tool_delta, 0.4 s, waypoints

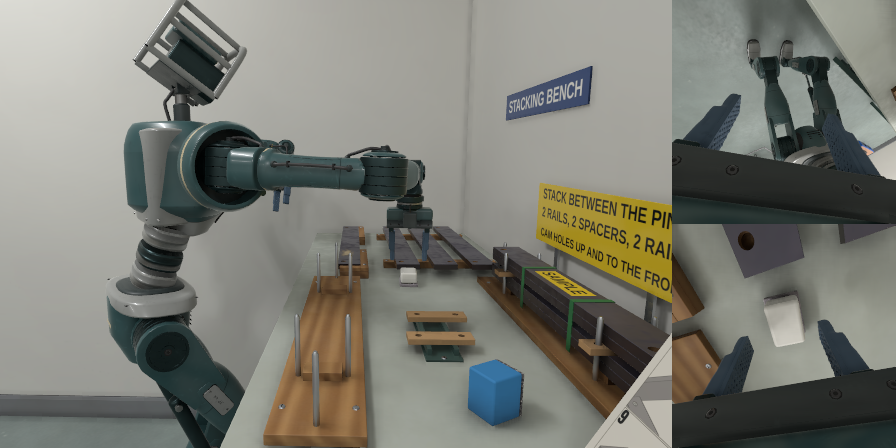R 181 261 1081, -1 100 0, 99 1 -12, 68. L -193 181 1520, -5 89 -45, 48 -37 -80, 86. Base. Camera 335, 0 16 99, 100 1 0

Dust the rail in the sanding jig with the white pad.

R500502548500500500491 L500500500 B500500500
